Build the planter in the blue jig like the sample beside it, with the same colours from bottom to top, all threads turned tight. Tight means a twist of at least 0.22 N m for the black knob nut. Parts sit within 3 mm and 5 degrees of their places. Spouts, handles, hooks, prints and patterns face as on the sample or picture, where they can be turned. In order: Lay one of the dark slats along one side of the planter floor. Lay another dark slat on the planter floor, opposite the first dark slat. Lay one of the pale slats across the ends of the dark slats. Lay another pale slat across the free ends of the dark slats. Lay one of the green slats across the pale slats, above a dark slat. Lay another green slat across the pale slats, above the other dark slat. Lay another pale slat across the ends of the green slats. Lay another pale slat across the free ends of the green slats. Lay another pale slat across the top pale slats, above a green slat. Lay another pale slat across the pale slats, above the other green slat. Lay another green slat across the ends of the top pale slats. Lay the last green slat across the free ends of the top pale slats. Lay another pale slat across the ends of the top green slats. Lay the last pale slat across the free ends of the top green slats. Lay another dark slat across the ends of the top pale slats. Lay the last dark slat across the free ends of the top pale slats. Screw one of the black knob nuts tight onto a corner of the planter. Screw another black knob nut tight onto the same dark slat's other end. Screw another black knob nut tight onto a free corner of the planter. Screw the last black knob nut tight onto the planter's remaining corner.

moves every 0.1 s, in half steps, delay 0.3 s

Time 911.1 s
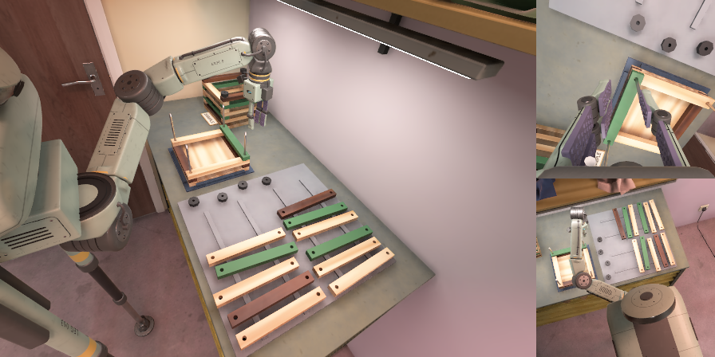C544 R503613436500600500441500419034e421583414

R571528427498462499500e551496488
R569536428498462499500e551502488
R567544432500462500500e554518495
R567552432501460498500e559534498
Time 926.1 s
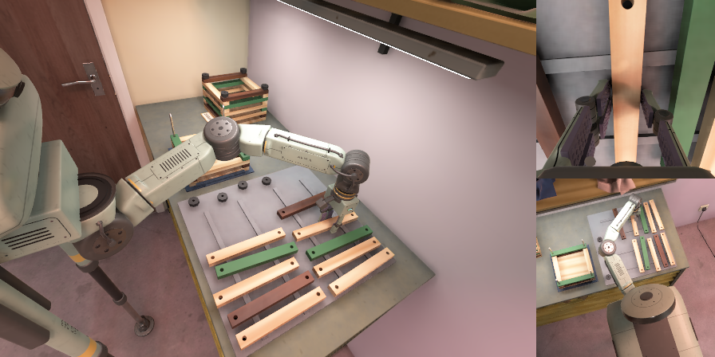C544 R565661372500600500541500409037e477601394

R500502500
hold
hold
hold
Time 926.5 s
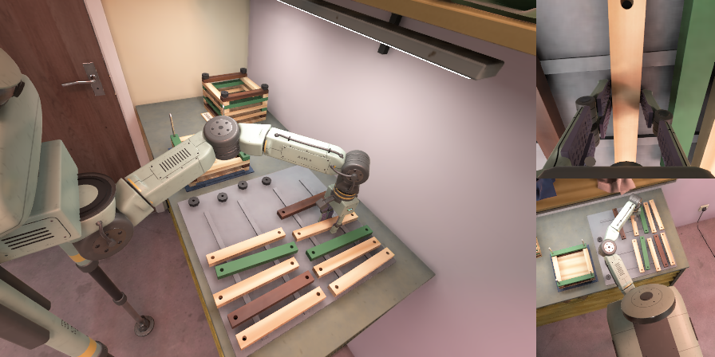C544 R565661372500600500541500409031e477601394

hold
hold
hold
R500492500
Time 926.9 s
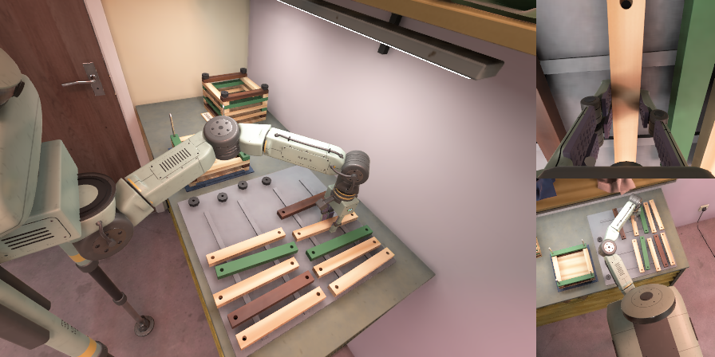C544 R565661372500600500541500409029e477601394

R500478500
R499456502
R493440507
R471432526e469462513
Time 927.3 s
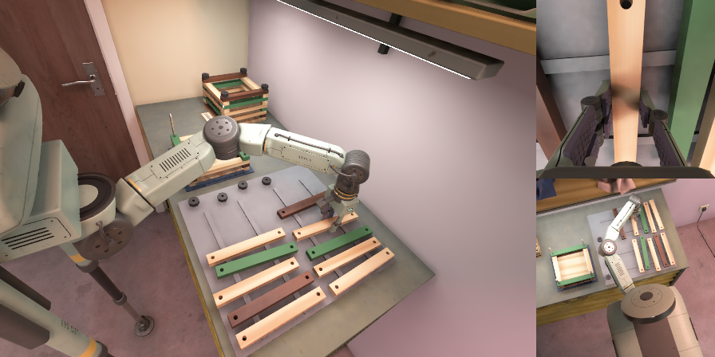C544 R565659372500600500541500409029e477600394

R447436544e446458531
R431442557e431464543
R426448564499498502500e426470542
R423450564e428486543
